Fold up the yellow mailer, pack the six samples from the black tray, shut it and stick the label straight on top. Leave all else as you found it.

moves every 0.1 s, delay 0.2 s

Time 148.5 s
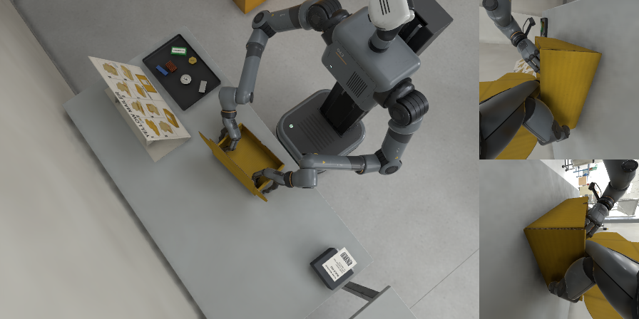C577 R483867351447569450568500427029t517522623i525567624m506568624r486567620e526830473 L521867309446569453568503426034t516479623i526428625m506428624r485427621e648848331

R499498501499500499500t500501500m500501500 L506501506500497500500
Rm500501500 L504500503500498500500
hold
hold
R505485506502500497500 L505485505503500497500
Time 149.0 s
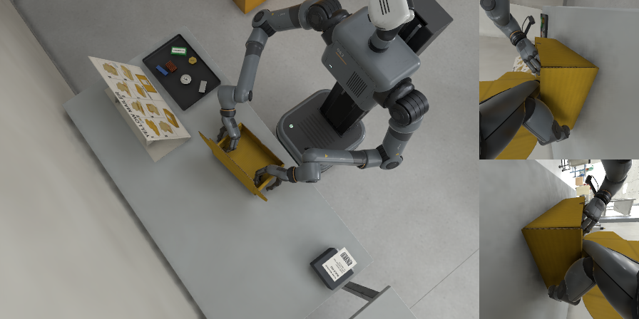C577 R482867352448569449568497427035t517521623i526572624m506572624r485572621e526830473 L524867311448569450572503430034t516479623i526428625m506428624r485428621e650849335

R510470511505500494500 L510470510506500495500
R510467512506502492500 L511467510508498494500
R507470510506504490500 L509471507510495494500e488500497
R503473508506507488500 L507473504512493494500e484501500
R501475507505509486500 L507475502514491494500e483501499
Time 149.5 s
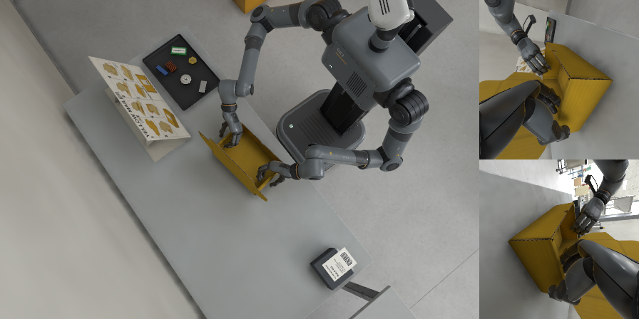C577 R486856356454576455567496426035t517521623i526572624m506572624r485572621e523825477 L528856315455577455573504432034t516479623i526428625m506428624r485428621e647849333

R501476506505510486500 L506476501514490495500
R501476506505510486500 L506477501514489495500
R501477506505510486500 L506478501514489495500
R500479506505510488500 L506480500513490495500
R500488504503506493500 L504488500
